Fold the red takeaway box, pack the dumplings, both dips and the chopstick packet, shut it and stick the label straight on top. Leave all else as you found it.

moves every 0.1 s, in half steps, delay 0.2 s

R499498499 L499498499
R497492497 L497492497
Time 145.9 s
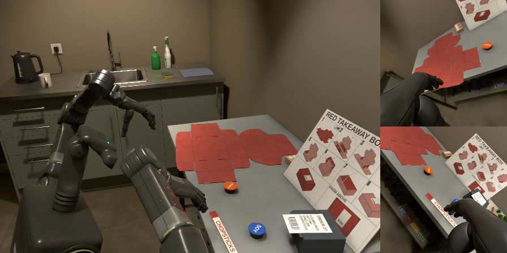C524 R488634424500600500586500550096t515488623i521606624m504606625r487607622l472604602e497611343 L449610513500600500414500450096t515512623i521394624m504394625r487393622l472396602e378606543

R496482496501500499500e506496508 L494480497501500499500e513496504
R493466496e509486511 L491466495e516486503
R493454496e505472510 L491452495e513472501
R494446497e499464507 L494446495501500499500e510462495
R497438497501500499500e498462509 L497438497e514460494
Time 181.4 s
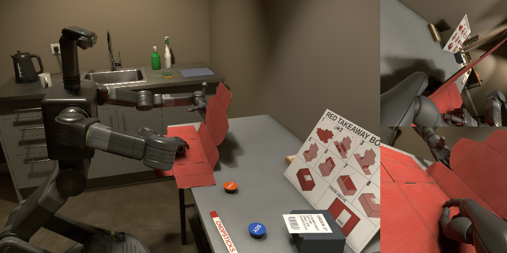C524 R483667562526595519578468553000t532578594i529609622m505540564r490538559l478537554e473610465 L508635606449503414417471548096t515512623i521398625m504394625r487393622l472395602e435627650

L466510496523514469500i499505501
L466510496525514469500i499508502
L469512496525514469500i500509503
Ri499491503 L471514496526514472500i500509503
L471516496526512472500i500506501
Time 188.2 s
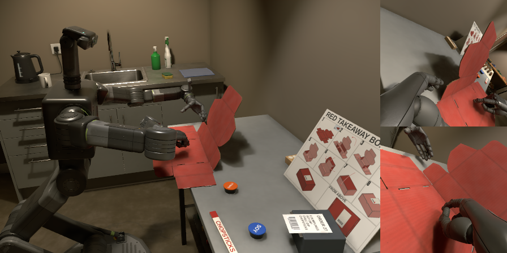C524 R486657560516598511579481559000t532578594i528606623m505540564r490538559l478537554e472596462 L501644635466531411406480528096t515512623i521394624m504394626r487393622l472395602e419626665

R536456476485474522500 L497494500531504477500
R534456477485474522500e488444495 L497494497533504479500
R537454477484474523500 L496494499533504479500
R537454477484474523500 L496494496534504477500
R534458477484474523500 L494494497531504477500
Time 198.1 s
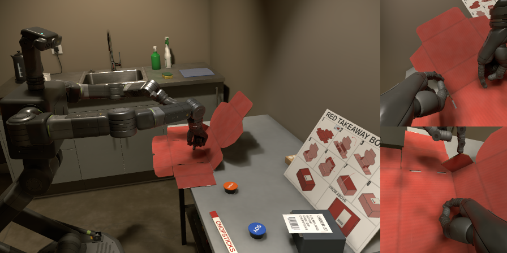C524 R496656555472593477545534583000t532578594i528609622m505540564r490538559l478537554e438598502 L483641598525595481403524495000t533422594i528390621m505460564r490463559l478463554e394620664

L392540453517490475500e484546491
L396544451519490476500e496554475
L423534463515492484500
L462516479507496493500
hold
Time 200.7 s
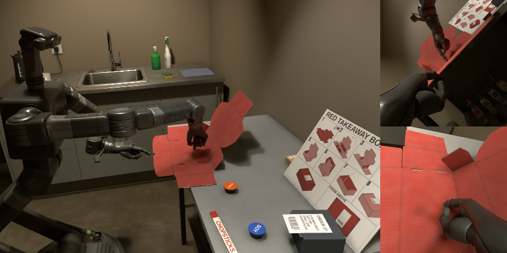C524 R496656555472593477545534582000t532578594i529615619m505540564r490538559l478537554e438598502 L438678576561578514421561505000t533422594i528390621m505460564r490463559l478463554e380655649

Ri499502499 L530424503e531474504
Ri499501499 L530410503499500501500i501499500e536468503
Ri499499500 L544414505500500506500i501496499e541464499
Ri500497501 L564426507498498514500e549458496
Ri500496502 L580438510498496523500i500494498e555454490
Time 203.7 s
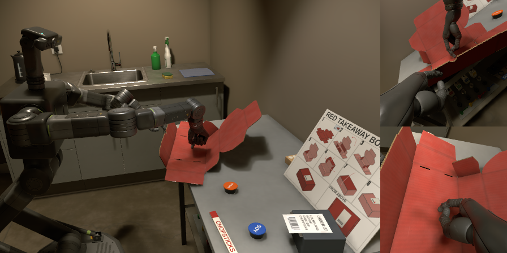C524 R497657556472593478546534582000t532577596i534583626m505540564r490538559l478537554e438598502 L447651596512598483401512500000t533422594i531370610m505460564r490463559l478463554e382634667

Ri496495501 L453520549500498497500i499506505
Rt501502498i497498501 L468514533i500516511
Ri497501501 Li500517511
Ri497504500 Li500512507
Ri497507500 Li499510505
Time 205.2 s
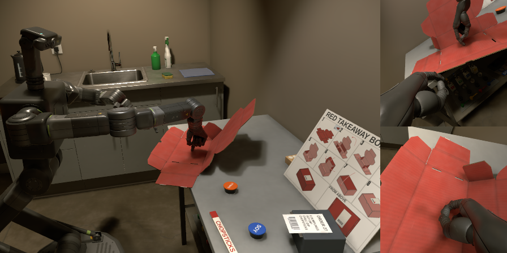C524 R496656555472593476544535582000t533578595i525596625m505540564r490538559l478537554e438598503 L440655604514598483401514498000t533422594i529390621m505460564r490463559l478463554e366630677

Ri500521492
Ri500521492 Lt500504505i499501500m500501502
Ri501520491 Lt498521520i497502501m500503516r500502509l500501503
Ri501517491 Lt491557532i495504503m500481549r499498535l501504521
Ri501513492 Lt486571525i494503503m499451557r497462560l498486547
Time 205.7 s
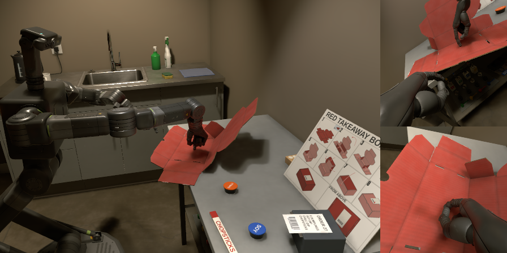C524 R497656555472593477545534582000t533578594i526618618m505540564r490538559l478537554e438598502 L440655604514598483401514498000t532434607i527391622m505463574r490465565l478464557e366630677

Ri501508495 Lt486566509m499439541r498438551l494448548
Ri501504497 Lt490540497m499458513r499441525l493435526
Ri501497502 Lt495520496m499479501r500468503l497452502
Ri501494503 Lm500488499r500486498l499477493
Ri501492505 Lr499490499l500490496
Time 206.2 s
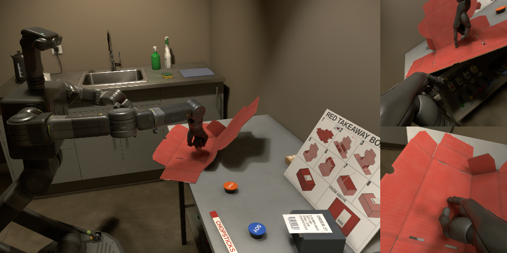C524 R497657555472593476545535582000t533578594i528628612m505540564r490538559l478537554e438598502 L440655604514598483401514498095t516509624i521396625m504402626r488403623l472406607e366630677

Ri502490505 Ll500497499
Ri502488506 Lt510493502i500494498m500496500
Ri502487507 Lt541469500i502483492m500487498r500494498l499500500
Ri502487507 Lt558439485i504469481m500471491r498484493l497497498
Ri501485507 Lt546417464i505470478m500463483r496470483l493488491
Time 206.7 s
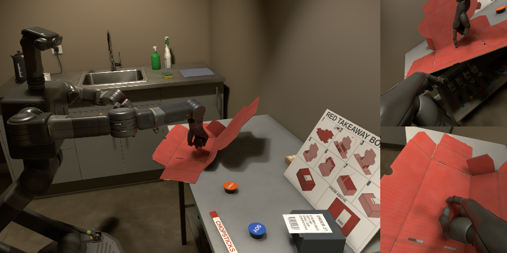C524 R497657556472593477546534582000t533578594i530623615m505540564r490538559l478537554e438598503 L440655604514598483401514498095t543496625i522386621m504386624r487390621l472398604e366630677

Ri500486507 Lt503414453m500468480l490480483
Ri499485507 Lm500485489r497480483l490480482
Ri499485507 Lt482474484i501495494m500492492r499492493l495491492
Ri498484506 Lt489493498i501496496m500502501r499497497l498498497
Ri498486505 Lt493503507i502505504m500534520r500515511l499503503
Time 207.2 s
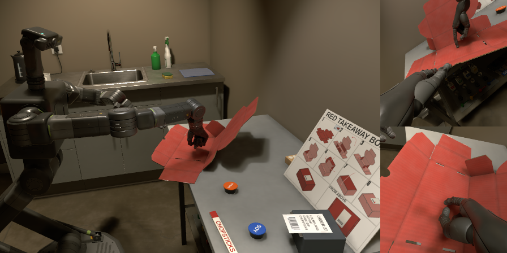C524 R497657556472593477546534582000t533578594i531617618m505540564r490538559l478537554e438598502 L440655604514598483401514498029t562401577i526363604m504349605r483358600l461379588e366630677

Ri497485505 Lt490511513i502517513m501590512r504569519l504536517
Ri497485505 Lt483518515i502520515m501604468r507600486l513574502
Ri496485505 Lt480517510i502516510m501569440r507581446l516576467
Ri496485505 Lt484512506i501511506m501522450r503536442l508544450
Ri496487504 Lt492505501i500507503r501504469l505510467
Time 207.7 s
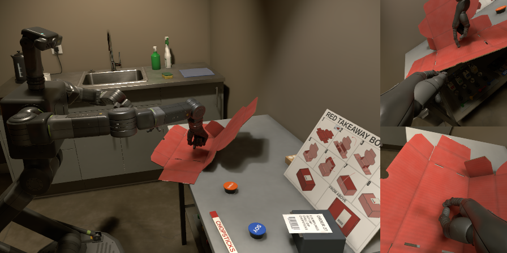C524 R497656556472593477545533583000t533578594i531610621m505540564r490538559l478537554e438598502 L440655604514598483401514498000t541415593i529381618m505459585r489459591l473453591e366630676

Lt498503501i499506502m500500495r500499492l503499488
Ri496489503 L503498500m500500498r500500497l501499496
Ri496490503 L532492515503500500500t500502500
L567486536506502497500r500500499
L594482551508502497500t499500500
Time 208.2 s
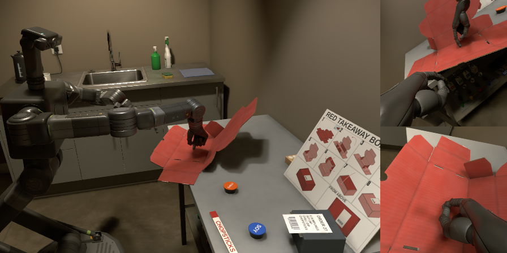C524 R497656556472593477545533583000t533578594i529608622m505540564r490538559l478537554e438598503 L442655605514598483401514498000t533422595i529390621m506460564r490463559l478463555e367630676

Ri496491502 L599482555510502495500
L602480555510502495500
Ri496492502 L600480556508502494500
L599480555508502494500e543486485
L599482555510500495500
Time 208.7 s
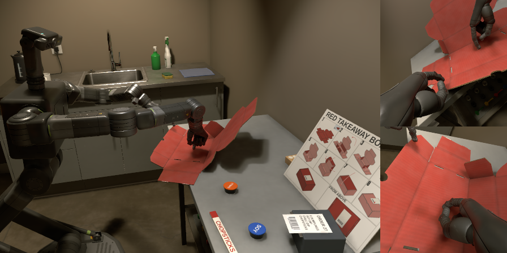C524 R497656556472593477545533583000t533578594i529608622m505540564r490538559l478537554e438598503 L466651619516598490401516502000t533422595i529390621m506460564r490463558l478463555e376628673

L599482555510500495500
L599482555510502495500
Ri496493502 L600486548508502494500
L601494535508500494500
L603508512506500497500
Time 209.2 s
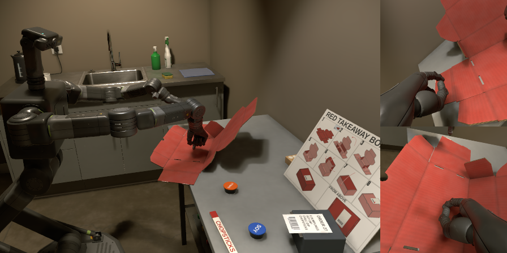C524 R497656556472593477545533583000t533578594i529608622m505540564r490538559l478537554e438598502 L491647632519598496402519504000t533422595i529390621m506460564r490463558l478463555e389624667

L604518492
Ri496493502 L607528478
Ri496494502 L602534471
L584544473
L560554479
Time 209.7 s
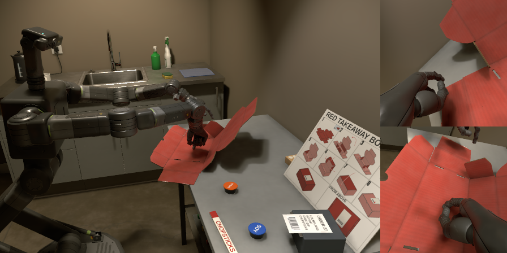C524 R497656556472593477545533583000t533578594i529608622m505540564r490538559l478537554e438598502 L516652632520598498402520505000t533422595i529390621m506460564r490463558l478463555e407622649

R494510489 L533556487
Ri496494503 L515552492
R495508490 L500540497
R497506489i496495502 L486526501
R494506489 L473510506501498499500e476516535
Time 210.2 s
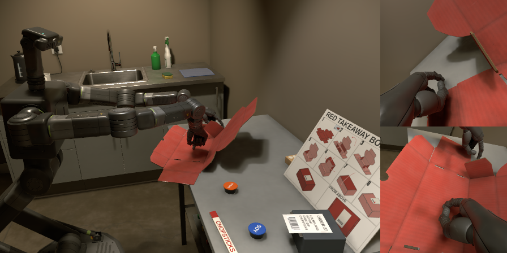C524 R496656556472593477545534583000t533578594i529609622m505540564r490538559l478537554e438598502 L525665629520598499402520505000t533422595i529390621m506460564r490463558l478463555e414622637

R492506488i496494502 L459504509500494500500
R490506488i497496501 L450500511500492500500
R488506489 L444500511500492500500i500503502
R487508488 L444500511501492501500
R487508488 L445500510500490503500i499506502
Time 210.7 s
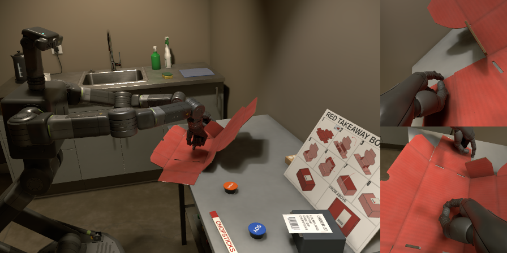C524 R495656555472593476545535582000t533578594i527608622m505540564r490538559l478537554e438597500 L515666632522598500402522500000t533422595i530386620m506460564r490463558l478463555e405628648

R488508489i499497501e500494494 L447500508500488503500i498506502
R488508489i499498501 L445500507499488501500i498506502
R490508491 L445500507500490500500i498506502
R487508491i499500500 L444500506501490501500i498507502
R487508491 L446500503500490503500i498507503
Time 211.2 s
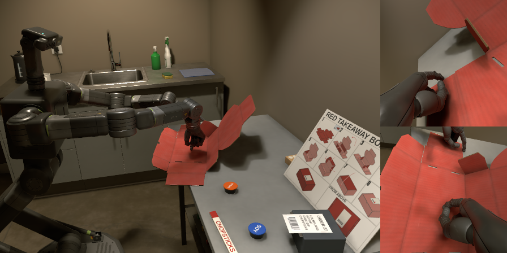C524 R493656554472593476545535582000t533578594i528607623m505540564r490538559l478537554e438595496 L503666634522598501403522492000t533422595i530388620m506460564r490463558l478463555e394632658

R487508491 L445502501500490503500
R488506492i499501500 L445502498500490503500
R488506492i499502499 L445502498500490503500i498507502
R490506493 L460492499500492503500i498507502
Ri499502499 L479480500i499507502
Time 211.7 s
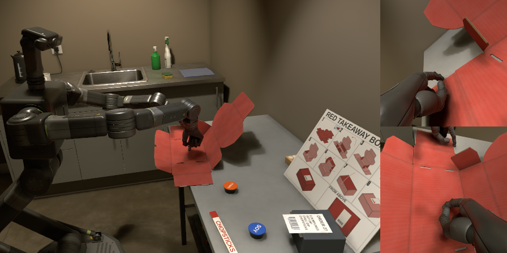C524 R491656553472593476545535582000t533578594i529608622m505540564r490538559l478537554e438595493 L489665635521598504404522483000t533422595i529389621m506460564r490463558l478463555e385634664

R497500494 L492460500500508506500i499506502
R497490494 L490442499501522511500
R497480494i499502500 L487426499502532515500i501497499e509448519
R497472497 L484424497502536515500i501495498e512446516
R497470497i501500500 L483424498501536517500
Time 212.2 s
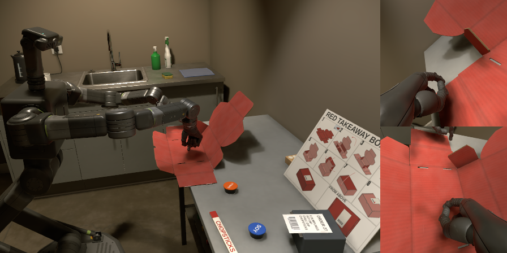C524 R490654553471592474545537582000t533578594i528610621m505540564r490538559l478537554e438594493 L485654635514599503401514497000t533422595i528394623m506460564r490463558l478463555e385628668

R497472497 L481428497501538517500
R497472497 L483428498501538517500
R497472497 L483428498501538517500i500499500
R497472497 L483426495501536517500
R498474496 L483428495502536515500
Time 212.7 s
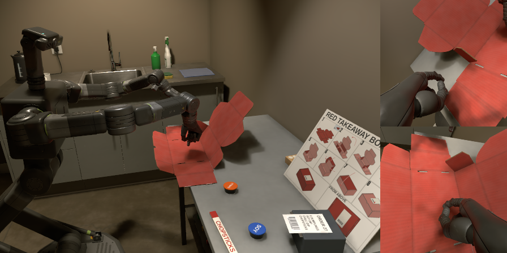C524 R490647553471592474545537581000t533578594i529610621m505540564r490538559l478537554e438590493 L481637635500600501404500528000t533422595i528390621m506460564r490463558l478463555e389617669

R499480499 L487448496503526511500
hold
L497494497
hold
hold
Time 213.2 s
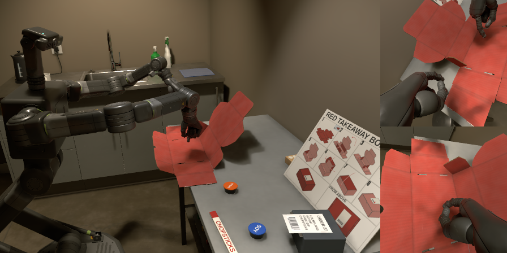C524 R490644553471592474545537581000t533578594i529610621m505540564r490538559l478537554e438589493 L479628635494600503409493542000t533422595i528390621m506460564r490463558l478463555e394611667

L497498497500500500500
hold
Lt500504505m500501502
Lt498523521i497502502m500503517r500503509l501502503
Lt492550531i494503503m499481549r499496539l502505519
Lt488572524i494504502m499451556r496461561l499486546
Lt487563510i496504502m499439541r498434551l493449549
Lt489544498m499452514l491432526
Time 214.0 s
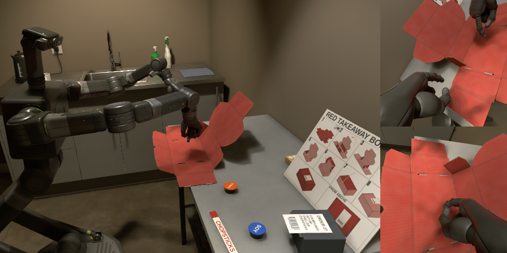C524 R490644553471592474545537581000t533578594i529610621m505540564r490538559l478537554e438589493 L478629635494600503410493542016t529455621i524391623m505456600r490465585l480468567e394611667

Lt493522496m499476501r500470502l497453503
Lm500489498r500485497l500480494
Lm500495499r500491498l501493497
R498498493 L500498494t500498501i499504501m500501500r500499499
R505492459511508502500 L510498463499512499500t500496501i499505501m500504500
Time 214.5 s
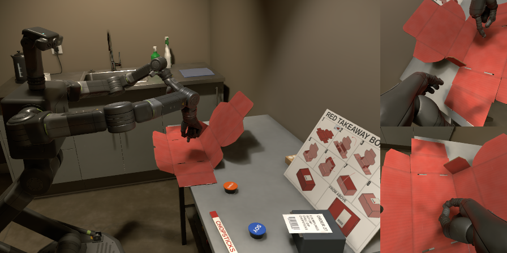C524 R490645553471592474545537581000t533578594i529610621m505540564r490538559l478537554e438589493 L478629635494600503409493542096t515512623i522395624m504394625r488395622l473400605e394611667

R514484413524516506500e494508408 L522496420499528499500t500491502i500509501m500505500r500508500l500504502
R523482380533522508500e485510383 L529496388499538499500t500498501i500504500r500503500l500502501
R524482376536522508500 L531494377500540497500t500495500i500504500m500505500r500505500l500504502
R524492390534522507500 L529496388498540496500t500493500i500504500m500505500r500505500l500501501
R524504408531524507500 L526502400496540496500t500491499m500505500l500502501
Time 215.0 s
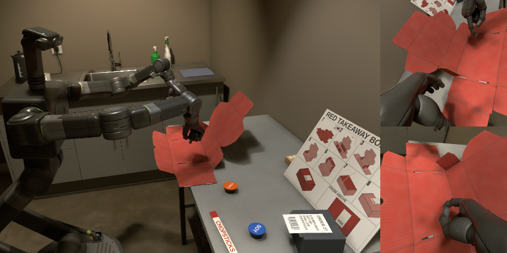C524 R493642537466594492552526581000t533578594i529610621m505540564r490538559l478537554e435591472 L483629619495600503419494558090t515506625i521403626m504399625r488401622l472401605e403611658

R530518422530528508500 L524508408496540496500t500498499i500504500m500505500r500505500l500503502
R536530430527530509500 L523512410496540496500t500497500i500504500m500505500r500505500l500505502
R541540437527532509500 L521518414496540496500t500497500i500504500m500505500r500505500
R538544443526532507500 L520526424497540497500t500496500i500503500m500505500
R537546450526532507500 L520538442497536497500t500494500i500502500m500501500l500502501
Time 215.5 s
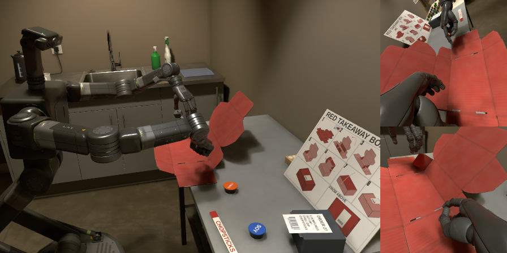C524 R501646517462589525569509572000t533578594i529610621m505540564r490538559l478537554e431601461 L490630595499600502443498582074t515498624i521410626m504407625r488409622l472407608e414611642

R538546456526532507500 L519550458499530499500t500499500i500500499m500501500
R540546483520534505500 L519566474499524499500i500501500m500502500
R543544509511536502500e504528520 L518572484499522499500m500502500
R535534527506530500500e505516518 L511576494499514499500
R522522523501522499500 L504572498
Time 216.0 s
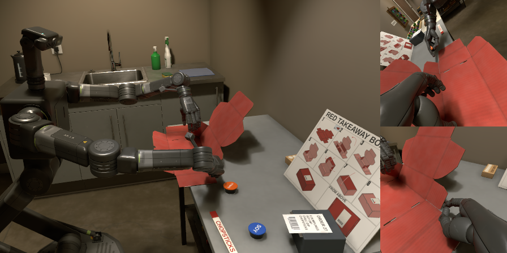C524 R513658509470579554587500549000t533578594i529610621m505540564r490538559l478537554e430611462 L495645582500600500469500595067t515494624i521412625m504412625r488411622l472409609e419613628

R509508514 L497560500i500499500
L497546500
R497502516 L496536502
R493506531500496500500 L497530503500500500500
R487508545500492500500 L496520502
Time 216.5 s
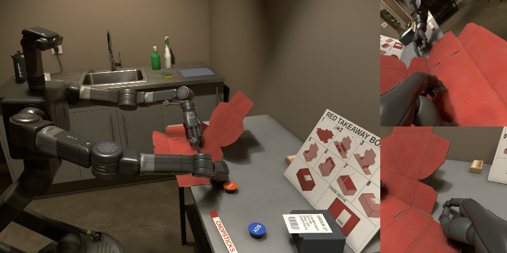C524 R516662512476579557592500540000t533578594i529610621m505540564r490538559l478537554e430613463 L496658581500600500471500596067t515494624i521412626m504412625r488411622l472409609e418619625

R481506545499488499500
R471490523499484499500
R460468499500482500500
R453456490497490497500 Lm500499501
R446458503491500492500
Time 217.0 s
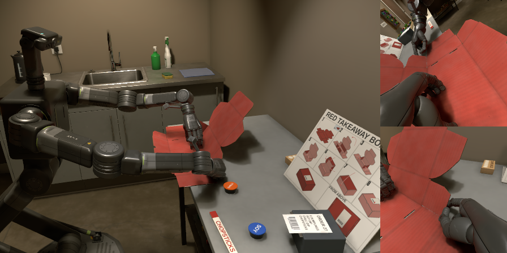C524 R512662520471579554588500548000t533578594i529610621m505540564r490538559l478537554e430613463 L496660581501600500472501596067t515495624i521412625m504413625r488411622l472409609e418620625

R443466524487510488500e465452422 L496514504
R444468541482516484500 Lt499499500m500498501
R449474553481520483500 Lt499498500
R458478561479522484500
R465484565479522484500i501500500 Li501500500
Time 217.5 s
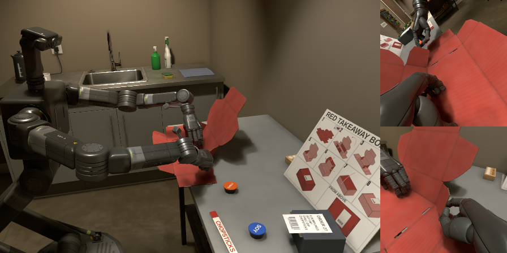C524 R499654524483588545591496542000t533578594i528610621m505540564r490538559l478537554e423600447 L496660581501600499472501596067t515495624i521412625m504413625r488411622l472409609e418620625

R476492568478522485500i502500500 Lm499498501
R485500567478522485500
R496510570478524485500 Lm499497501
R505518572478526485500
R519530571481526488500e540514590
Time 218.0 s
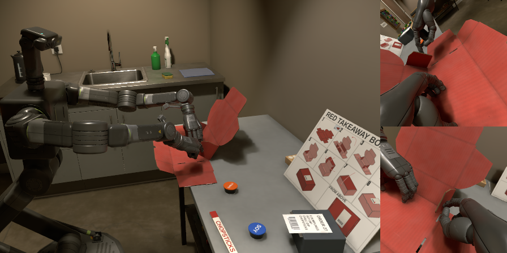C524 R494653538500595532596491527000t533578594i529610621m505540564r490538559l478537554e428585457 L496660581501600499472501596067t515495624i522412625m504413625r488411622l472409609e419620625

R530536565484522491500e536518595 Li499500500
R523528543488514495500 Lt499498501
R511512521
hold
Ri500501500
